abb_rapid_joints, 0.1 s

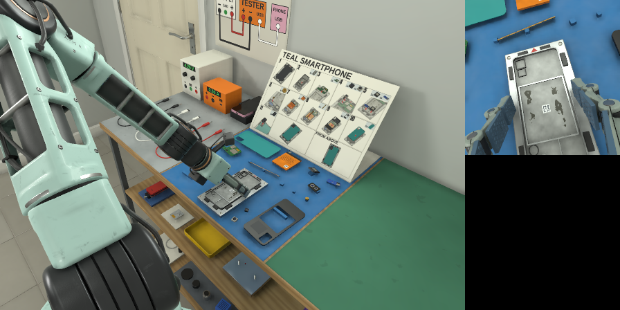R joints -54 51 -46 126 -25 -9 -95, 539 7 36, 51 -30 -80, -52 -86 -1, 80. Torso joints 405. Base. Camera -120 -171 647, 77 21 -60, 26 -96 0
MoveAbsJ [-54.4,51.0,-46.3,126.1,-25.5,-9.1,-95.1], vmax, fine, tool0;
g_MoveTo 80.2;
Set_torso [405.0];
Set_base [0.0,0.0,0.0];

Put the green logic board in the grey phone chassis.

MoveAbsJ [-54.0,48.7,-46.2,125.6,-26.6,-7.0,-95.6], vmax, fine, tool0;
Set_base [0.0,0.1,0.0];
